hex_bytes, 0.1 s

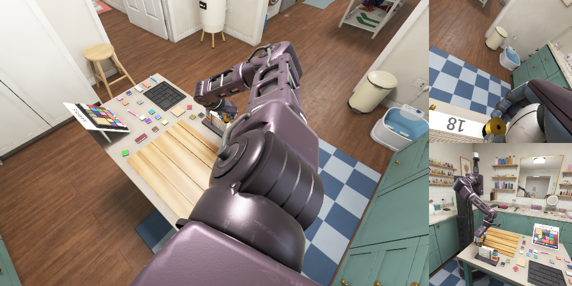R 50 604 532, 0 100 0, 92 0 40, 18, tips 13 24 104, 20 54 105, 5 55 105, -8 36 47, -18 35 43. Base. Head -64 56. Camera 706, 0 83 56, 100 0 0

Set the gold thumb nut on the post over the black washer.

7F38008007EB7FD95AF62800800800800800800800800800800800800800800800800800800800800
